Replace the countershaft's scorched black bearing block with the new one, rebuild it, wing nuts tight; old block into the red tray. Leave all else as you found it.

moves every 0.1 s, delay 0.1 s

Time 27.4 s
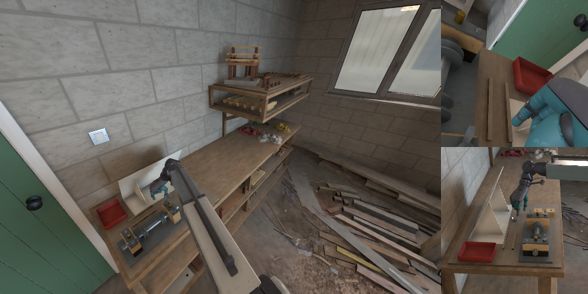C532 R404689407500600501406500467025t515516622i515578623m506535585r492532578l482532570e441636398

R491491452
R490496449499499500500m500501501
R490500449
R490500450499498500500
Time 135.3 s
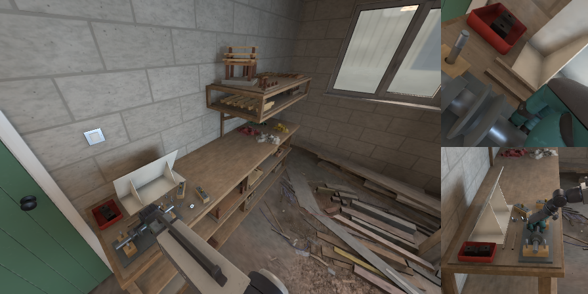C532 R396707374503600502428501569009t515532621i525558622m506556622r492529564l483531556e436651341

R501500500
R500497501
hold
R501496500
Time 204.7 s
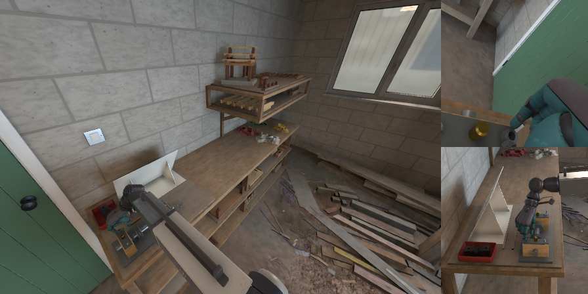C532 R372691362500600500408500462024t515516622i516576622m506536587r491531579l482532570e415638360

R528500513i498501500
R529500496i499497500
R521500480i500493500
R506501473i501492501
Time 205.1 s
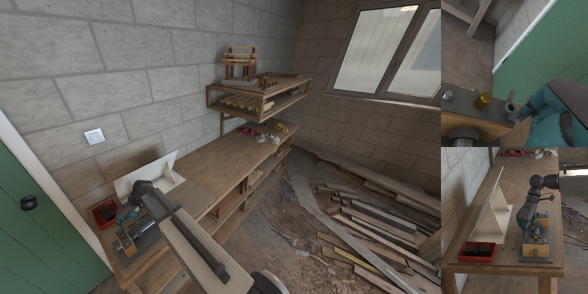C532 R381691367500600500407500462030t515516622i514586622m506536587r491531579l482532570e423638363

R488501473i502493501
R475500485i501497500
R470500504
R478500520i500505500
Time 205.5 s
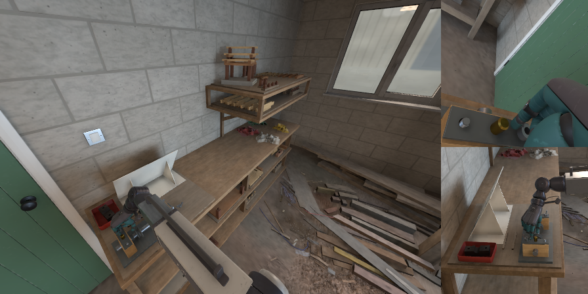C532 R377692357500600500407500462023t515516622i515572623m506536587r491531579l482532570e420638355

R493500530i499507500
R510500529i499507500
R525501519i499503500
R530501502i499499500
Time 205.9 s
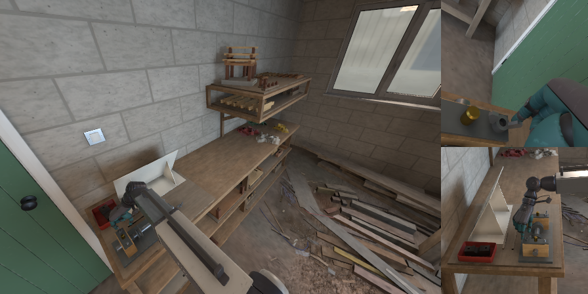C532 R374692366500600500408500462027t515516622i516581623m506536587r491531579l482532570e416639364

R526500484i499496500
R512500474i500493500
R494501472i501493500
R478501481
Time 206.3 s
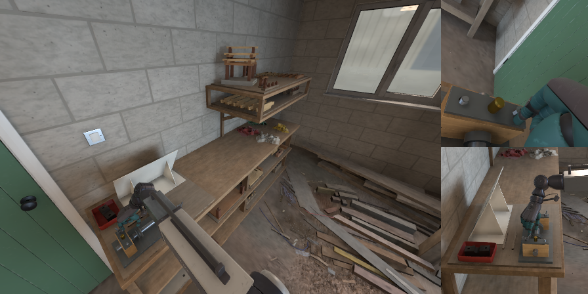C532 R383692362500600500407500462027t515516622i514580623m506536587r491531579l482532570e425639359

R471500498i501500500
R475500514
R487500527i500506501
R504500530i499506501
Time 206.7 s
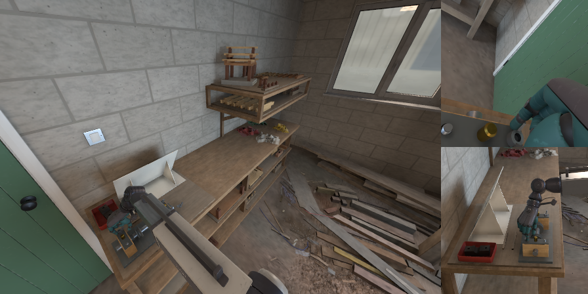C532 R373692360500600500408500462023t515516622i516573623m506536587r491531579l482532570e416639358

R520500524i499504500
R529501508
R529501490i499497500
R517501477i500495500
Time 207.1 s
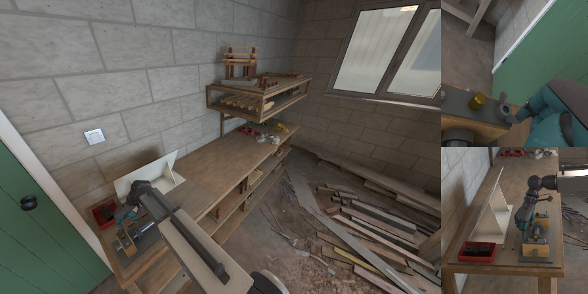C532 R379692368500600500408500462028t515516622i515583623m506536587r491531579l482532570e421639365

R500500472i501494500
R483500477
R472500491
R473500508
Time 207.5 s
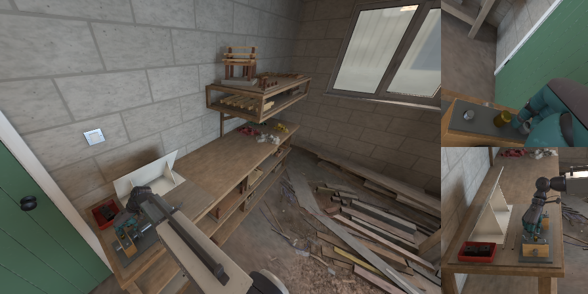C532 R380692358500600500407500462024t515516622i515575623m506536587r491531579l482532570e422639355

R484500523i500505500
R498500528i499507500
R508501526i498506500
R516501517
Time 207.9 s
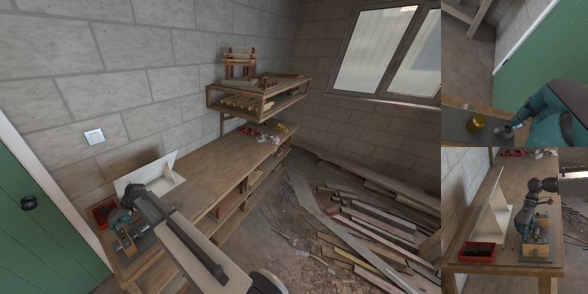C532 R373692364500600500408500462026t515516622i516579623m506536587r491531579l482532570e415639362

R520500506
R519500500i499495500
R511500499i500493500
Ri501490500
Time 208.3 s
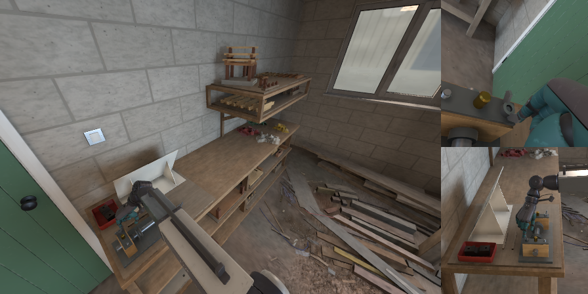C532 R379692367500600500407500462030t515516622i513586622m506536587r491531579l482532570e421639364

Ri502488501
Ri503487501
Rt500498500i503489501
R497499501i503488501
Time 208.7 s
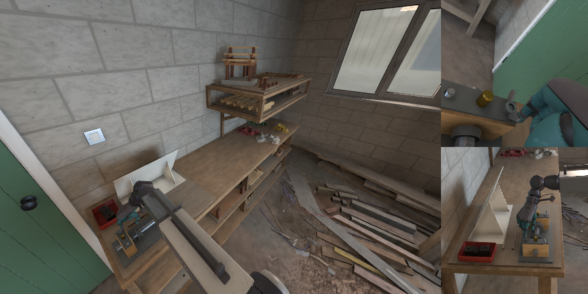C532 R380692367500600500407500462029t515516622i513586622m506536587r491531579l482532570e422639364

R490497502i503488501
R491489502
R497480502i501495500
R507477507500502500500i499505500
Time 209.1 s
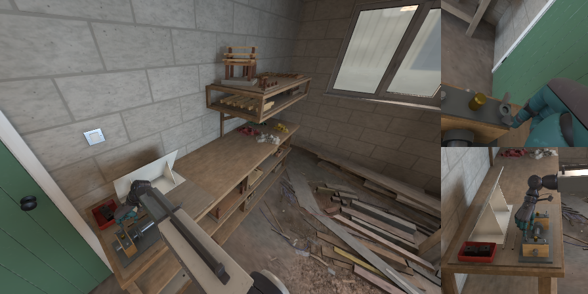C532 R377691368500600500407500462026t515514622i516574623m506536587r491531579l482532570e419638365

R516481515500505500500i499507500
R526489525500508500500i499507500
R535496532500511500500
R540501536500513500500
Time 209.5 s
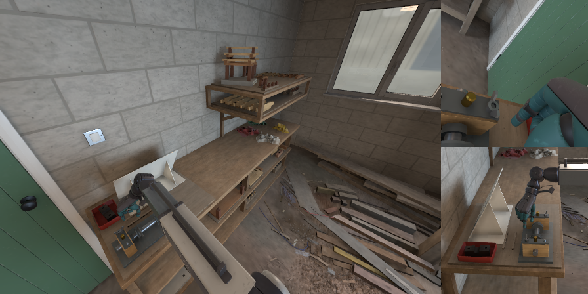C532 R383683373500600500405500468028t515514622i516579623m506536587r491531579l482532570e425631368

R542502537500513500500
R542502537500513500500
R541502537500513500500
R541502537500513499500
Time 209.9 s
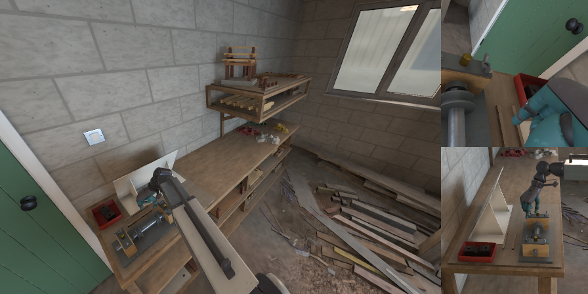C532 R400683388499600500401499486029t515514622i515581623m506536587r491531579l482532570e441632376

R541502537500512499500
R538504534500513499500
R534507531501514500500
R528521526501514500500
